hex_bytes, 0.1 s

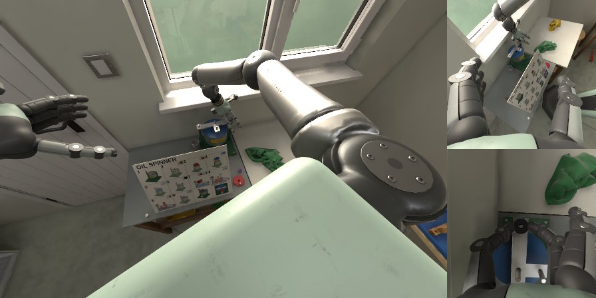R 39 624 620, 42 90 13, 38 -4 -92, 20, tips 0 -20 144, 23 83 143, 0 17 146, -23 87 141. L -290 252 219, 53 59 61, 65 18 -74, 126, tips 0 76 145, 23 -74 147, 0 -74 147, -23 -74 147. Base. Camera 838, 0 84 55, 100 0 0

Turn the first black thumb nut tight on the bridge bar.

800800800800800800F598007E680D80080080080083481A8008008007FC7FC7FE800800800000800800800800800800800800800800800800800800800
